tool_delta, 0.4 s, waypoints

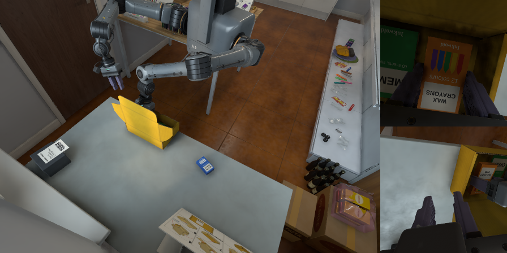R -347 745 834, 24 93 -29, 95 -29 -14, 30. L -206 869 711, -13 96 -24, -87 0 50, 57. Base. Camera 1705, 5 79 61, 100 -6 0

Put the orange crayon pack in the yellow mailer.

R500500500 L489499541500500500513 B500500500
